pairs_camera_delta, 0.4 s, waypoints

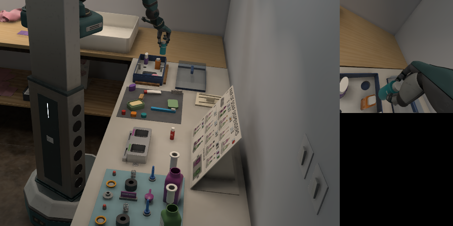R -38 -411 2357, -9 86 51, 76 -27 59, 19, tips 14 24 125, 15 69 126, 6 45 63. Base. Camera 1026, 10 -86 -51

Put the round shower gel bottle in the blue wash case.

position x=-25 y=+11 z=+76 rotation rx=+0.3 ry=-0.6 rz=-0.4 grip=-15 thumb thumb_x=+1 thumb_y=+14 thumb_z=-3 index index_x=+3 index_y=-14 index_z=-3 middle middle_x=+0 middle_y=-1 middle_z=+0 | base forward=+0 left=+0 turn_left=+0.0
